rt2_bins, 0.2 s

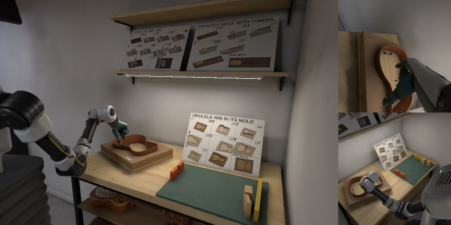R 546 -310 993, -1 -34 -94, 99 9 -4, 68, tips 15 -10 124, 17 103 125, 6 43 78, -10 40 66, -21 39 59. Base. Camera -541 -720 1414, 97 12 -21, 12 -99 0

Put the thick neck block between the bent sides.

0 128 128 128 128 128 128 66 128 128 128 127 126 128 128 128 126 128 128 128 128 128 128 128 128 128
